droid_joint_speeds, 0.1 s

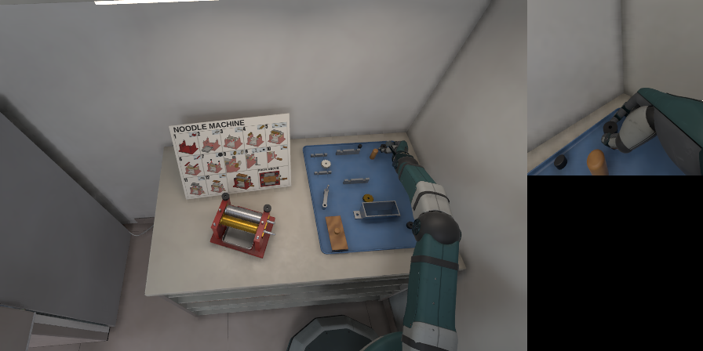R joints 51 67 58 0 59, 614 -619 41, 71 -5 -71, -7 -100 0, 11, tips 15 28 124, 15 63 125, 7 44 64. Torso joints 567. Base. Camera 306 237 1012, 43 -31 -85, -58 -81 0

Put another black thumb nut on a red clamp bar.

[-0.17, -0.46, 0.36, 0.08, 0.01, 1.00, 0.000, 0.000, 0.000, 0.000, 0.000, 0.000, 0.000, 0.000, 0.000, 0.000, 0.000, 0.000, 0.00]
